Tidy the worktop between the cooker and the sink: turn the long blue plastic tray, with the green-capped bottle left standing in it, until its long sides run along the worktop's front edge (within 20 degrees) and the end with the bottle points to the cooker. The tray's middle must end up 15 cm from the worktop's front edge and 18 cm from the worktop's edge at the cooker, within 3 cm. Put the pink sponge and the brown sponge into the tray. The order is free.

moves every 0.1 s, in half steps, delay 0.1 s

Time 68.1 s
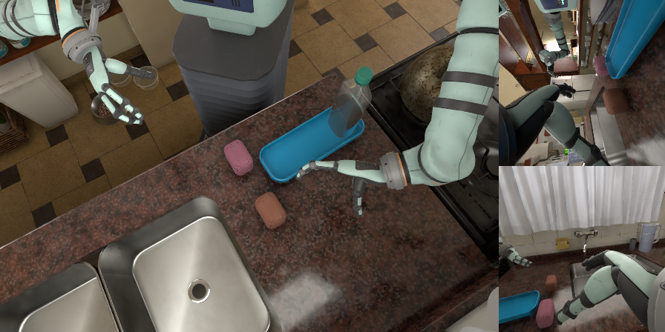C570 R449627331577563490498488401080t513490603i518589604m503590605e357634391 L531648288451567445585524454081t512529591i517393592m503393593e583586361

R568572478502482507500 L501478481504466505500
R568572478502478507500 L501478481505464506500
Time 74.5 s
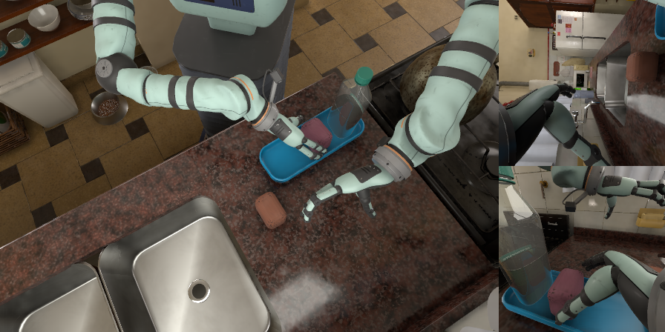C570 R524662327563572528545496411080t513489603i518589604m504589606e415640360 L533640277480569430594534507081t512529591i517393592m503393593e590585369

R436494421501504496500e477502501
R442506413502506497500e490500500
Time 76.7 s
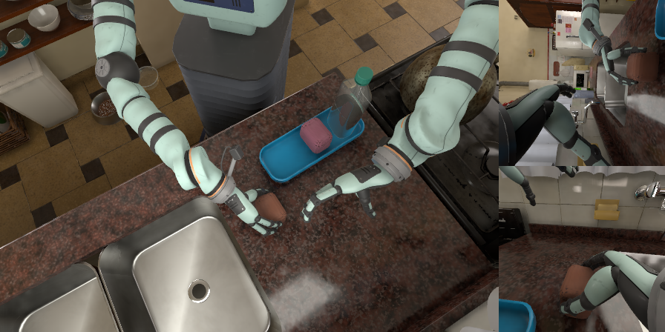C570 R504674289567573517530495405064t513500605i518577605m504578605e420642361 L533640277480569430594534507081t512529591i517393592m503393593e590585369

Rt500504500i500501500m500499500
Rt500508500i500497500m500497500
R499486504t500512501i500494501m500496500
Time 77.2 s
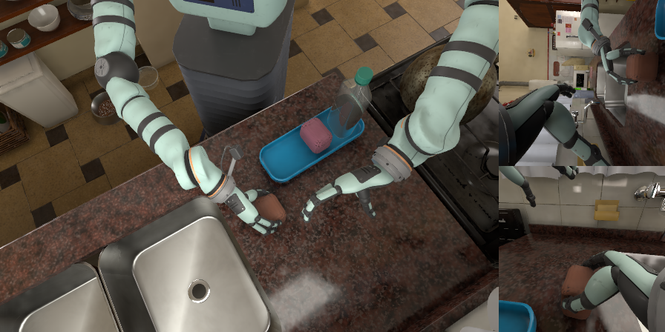C570 R504671289567573517530495405053t513508605i518573606m504575605e419640360 L533640277480569430594534507081t512529591i517393592m503393593e590585369

R515434538501498498500t500503500i500498500
R523444564501496498500t499502500i500498500m500496500e472490497
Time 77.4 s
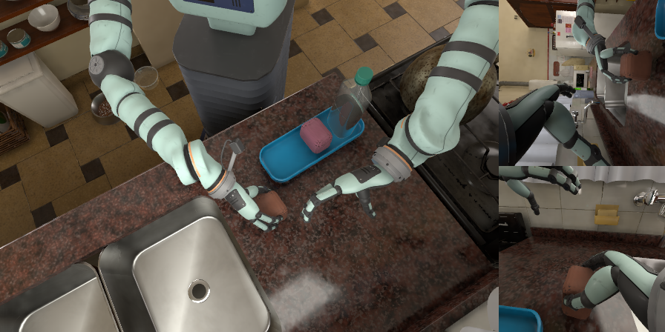C570 R506664293567572518530496405050t513510605i518572606m504574605e416637359 L533640277480569430594534507081t512529591i517393592m503393593e590585369

R529470586500494500500e473506503
R531486597500494500500t500501500i500499500e476512505
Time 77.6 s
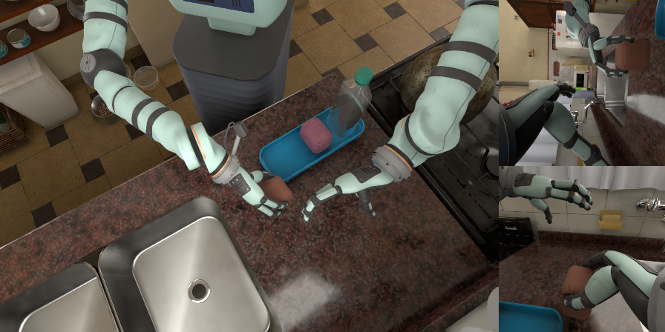C570 R509661301566572519532495405050t513509605i518572606m504573606e413638359 L533640277480569430594534507081t512529591i517393592m503393593e590585369

R527492602500494500500e478514506
R521496590500494500500t500500499
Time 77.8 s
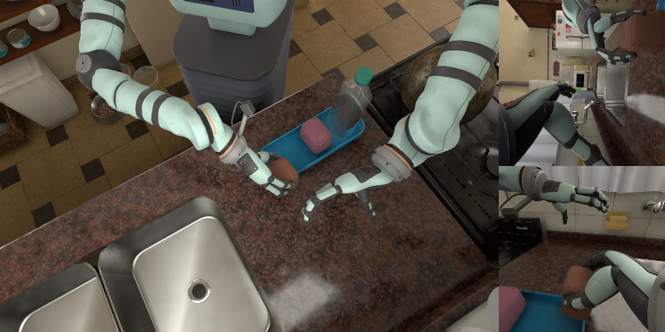C570 R512660312566573520533495406051t513509605i518572606m504572606e410639360 L533640277480569430594534507081t512529591i517393592m503393593e590585369

R515496571m500499500
R507498545503496500500
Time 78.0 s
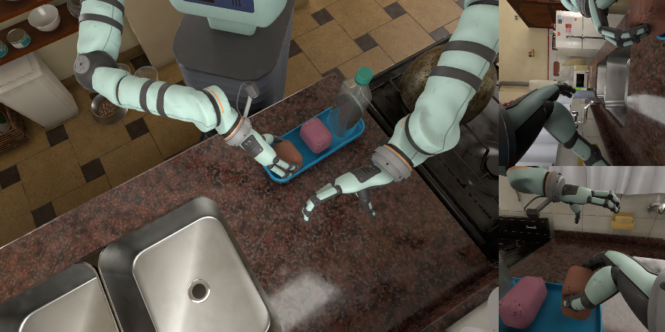C570 R514660320566573520535495406052t513507604i518572606m504572606e409640361 L533640277480569430594534507081t512529591i517393592m503393593e590585369

R502498521t500501500
R500496507500498500500m500498500
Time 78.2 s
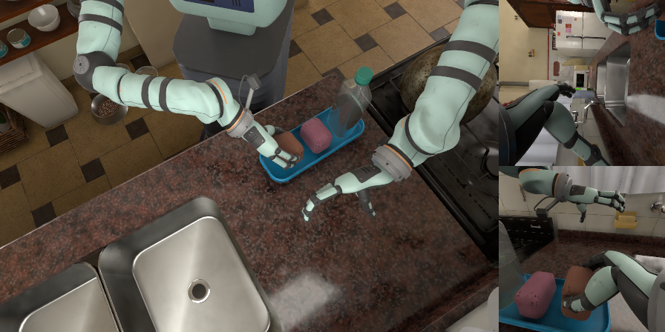C570 R515660322566572522536496407052t513507604i518572606m504572606e408641361 L533640277480569430594534507081t512529591i517393592m503393593e590585369

hold
hold
R500514500
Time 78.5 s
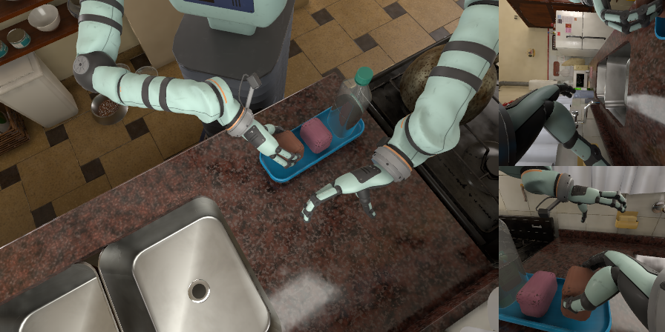C570 R515660322566572522536496407053t513507604i518572606m504572606e408640361 L533640277480569430594534507081t512529591i517393592m503393593e590585369

R500532500
R500532500
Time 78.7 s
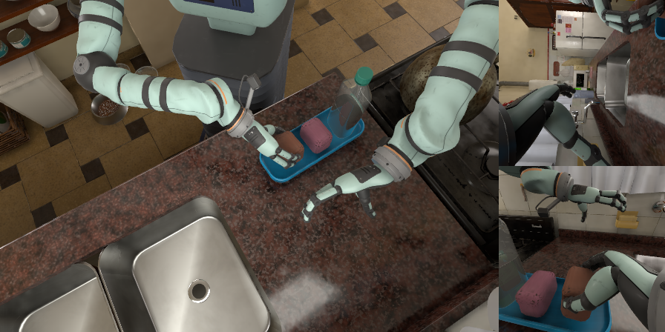C570 R515663322566572522536496407053t513507604i518572606m504572606e409642361 L533640277480569430594534507081t512529591i517393592m503393593e590585369

R502526501i500501500m500499500
R502516501t500497501i500504500m500504500
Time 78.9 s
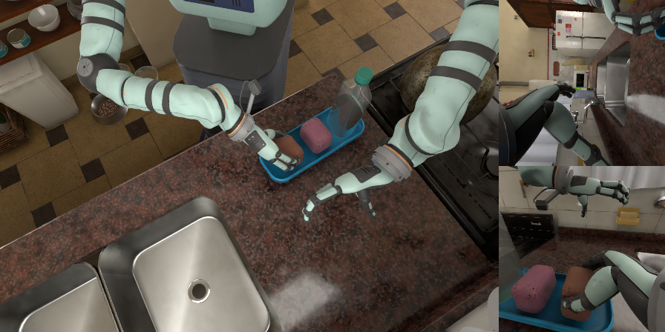C570 R515666322566572522536496407052t513507604i518572606m504572606e409644362 L533640277480569430594534507081t512529591i517393592m503393593e590585369

Rt500489500i500511500m500512500
Rt500484499i500515499m500516500
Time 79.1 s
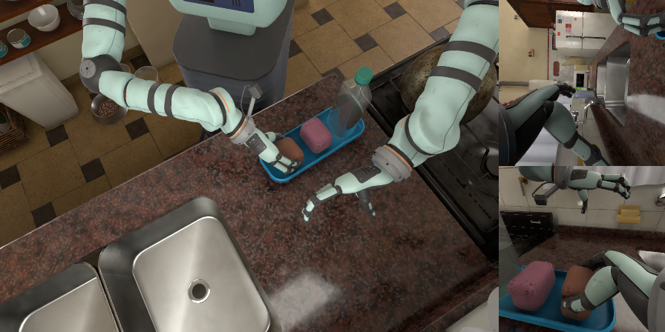C570 R515668322566572522536496407058t513504605i518575606m504574606e409645362 L533640277480569430594534507081t512529591i517393592m503393593e590585369

Rt500486498m500513499
Rt500492498i500506498
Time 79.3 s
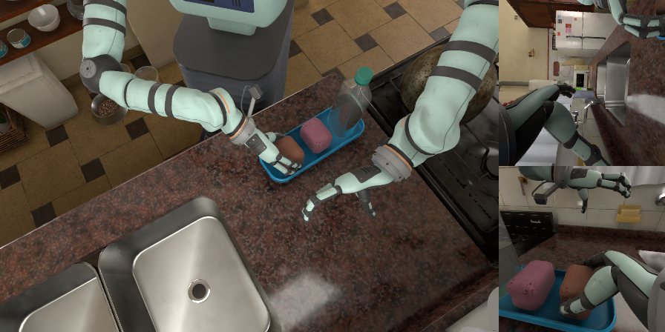C570 R515668322566572522536496407079t513494604i518586605m504585606e409645362 L533640277480569430594534507081t512529591i517393592m503393593e590585369

Rt500498499
R496494502m500501500
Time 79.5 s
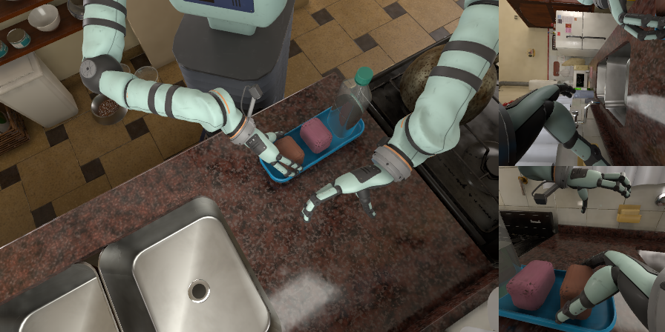C570 R515668322566572522536496407080t513489603i518588605m504589605e409645362 L533640277480569430594534507081t512529591i517393592m503393593e590585369

R490478500
R483458500i500503499
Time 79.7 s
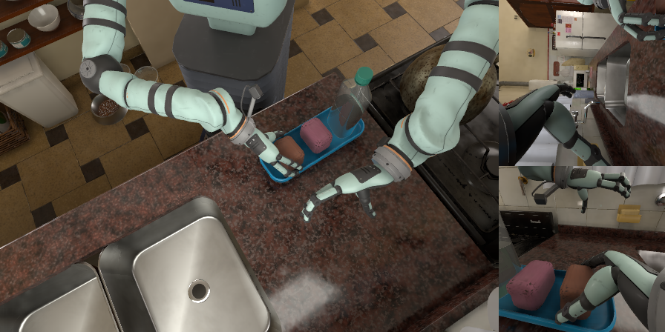C570 R515667321566572522536496407080t513489603i518586605m504590605e409644362 L533640277480569430594534507081t512529591i517393592m503393593e590585369

R470432503e476468492
R459412505
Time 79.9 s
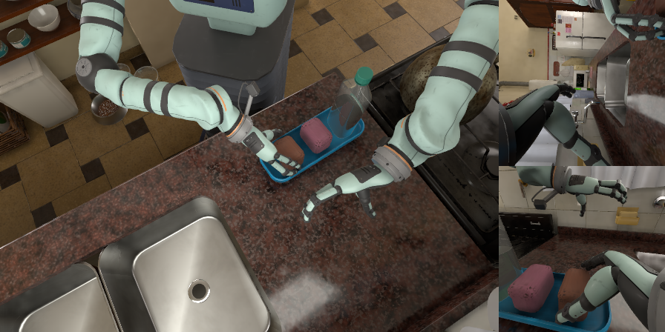C570 R513662321566572522536496407080t513489603i518587605m504590605e406640361 L533640277480569430594534507081t512529591i517393592m503393593e590585369

R455404511
R457408518
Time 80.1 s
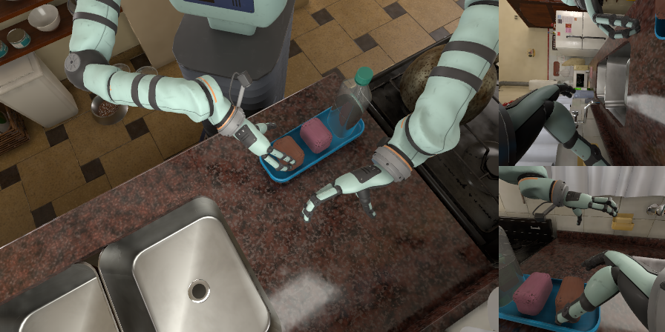C570 R508652322566572522536495407080t513489603i518588605m504590605e401634360 L533640277480569430594534507081t512529591i517393592m503393593e590585369

R466426520
R477448515
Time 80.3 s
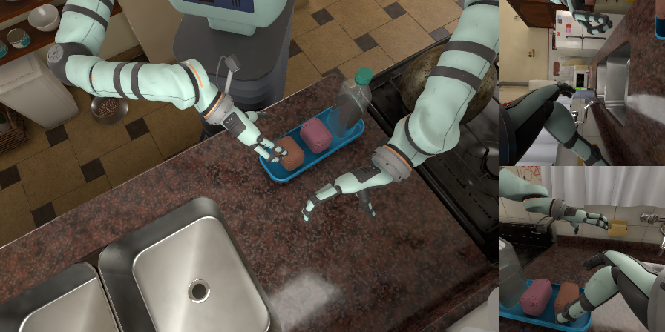C570 R503642323566572521536495407080t513489603i518588605m504590605e397629360 L533640277480569430594534507081t512529591i517393592m503393593e590585369

R487472508
R495490504
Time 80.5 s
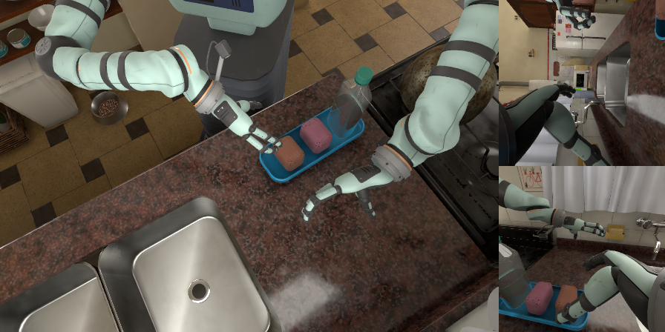C570 R501638325566572522536495407080t513489603i518588605m504590605e396627360 L533640277480569430594534507081t512529591i517393592m503393593e590585369

hold
hold
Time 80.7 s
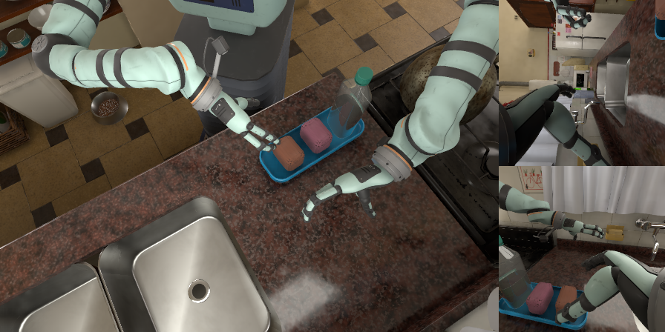C570 R501638325566572522536496407080t513489603i518588605m504590605e396627360 L533640277480569430594534507081t512529591i517393592m503393593e590585369

hold
hold
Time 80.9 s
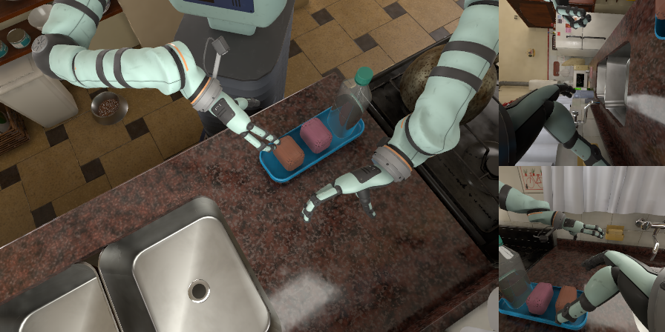C570 R501638325566572522536496407080t513489603i518588605m504590605e396627360 L533640277480569430594534507081t512529591i517393592m503393593e590585369

hold
hold
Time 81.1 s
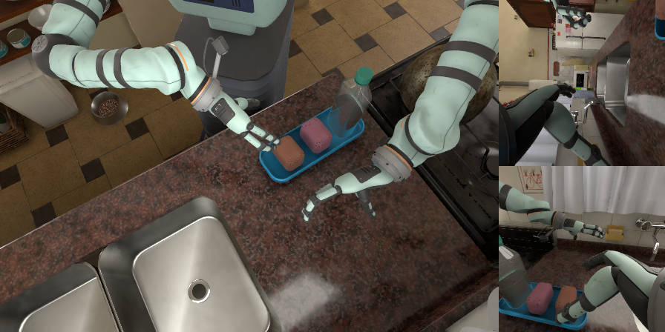C570 R501638325566572522536496407080t513489603i518588605m504590605e396627360 L533640277480569430594534507081t512529591i517393592m503393593e590585369

hold
hold
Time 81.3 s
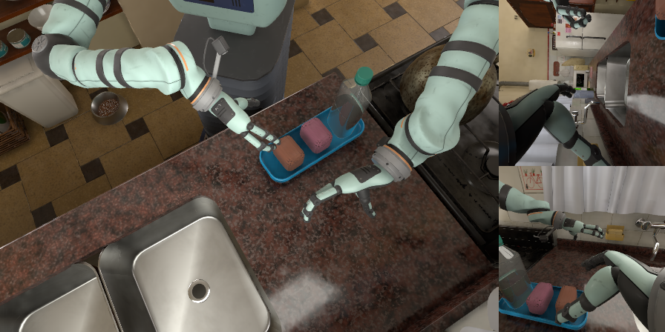C570 R501638325566572522536496407080t513489603i518588605m504590605e396627360 L533640277480569430594534507081t512529591i517393592m503393593e590585369

hold
hold
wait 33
done
